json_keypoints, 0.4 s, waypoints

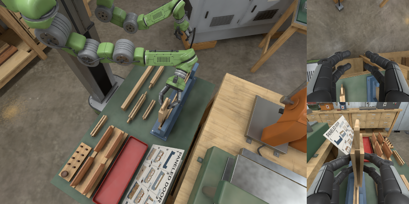R 628 -188 266, 2 -90 -44, -100 -2 0, 15, tips 18 -14 145, 18 16 146, -18 16 146, -18 -15 145. L 496 390 168, 26 25 -93, 96 -7 25, 35, tips 18 25 147, 18 -25 146, -18 -25 146, -18 25 146. Base. Camera 712 -497 972, -19 38 -91, 88 47 1
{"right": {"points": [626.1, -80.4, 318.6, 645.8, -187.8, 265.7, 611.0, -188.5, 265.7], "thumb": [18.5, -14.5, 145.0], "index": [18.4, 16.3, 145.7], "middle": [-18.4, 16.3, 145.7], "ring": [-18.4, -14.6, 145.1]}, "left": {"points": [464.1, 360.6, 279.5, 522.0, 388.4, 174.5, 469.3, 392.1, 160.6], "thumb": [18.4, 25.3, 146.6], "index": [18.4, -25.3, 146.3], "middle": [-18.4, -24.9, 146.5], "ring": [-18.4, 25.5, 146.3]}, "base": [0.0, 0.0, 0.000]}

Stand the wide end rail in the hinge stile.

{"right": {"points": [635.3, -86.0, 315.4, 648.4, -196.6, 269.6, 628.3, -197.0, 269.4], "thumb": [18.4, 17.8, 125.1], "index": [18.4, -29.2, 113.3], "middle": [-18.4, -29.0, 113.3], "ring": [-18.4, 28.9, 114.1]}, "left": {"points": [463.8, 360.7, 279.4, 521.7, 388.4, 174.4, 469.0, 392.1, 160.5], "thumb": [18.4, 25.1, 146.0], "index": [18.4, -25.4, 146.2], "middle": [-18.4, -24.5, 145.8], "ring": [-18.4, 25.5, 145.8]}, "base": [-0.2, -0.1, 0.000]}
